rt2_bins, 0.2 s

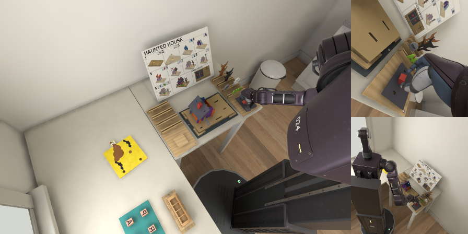R 101 -478 49, -22 -21 -95, 69 -72 0, 19, tips 13 17 104, 13 61 105, 5 37 62, -9 34 55, -18 32 50. Base. Camera 353 242 921, 10 -50 -86, -97 -25 3

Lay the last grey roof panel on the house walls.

0 126 126 119 128 128 128 215 128 131 128 128 125 128 128 128 128 128 128 128 128 128 128 128 128 128
